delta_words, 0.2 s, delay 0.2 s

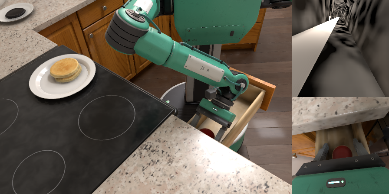R 108 721 474, -53 64 -56, -74 -1 68, 76. L 448 434 397, 0 100 0, -100 0 4, 110. Camera 788, -7 73 68, 99 10 0

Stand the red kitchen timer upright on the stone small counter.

R right 2 down 7 away 2 tipaway 4 tipright 4 L right 0 tipaway 0
